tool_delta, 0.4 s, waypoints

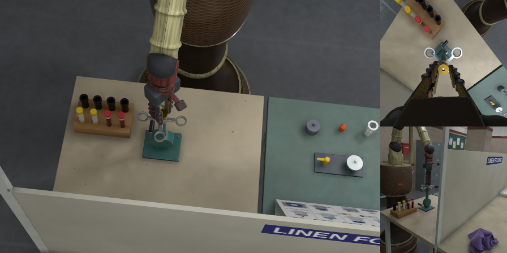R -17 1661 837, 0 100 0, 75 0 66, 28. Camera 1908, 4 90 43, 100 -4 0

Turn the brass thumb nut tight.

R500500500500500516490
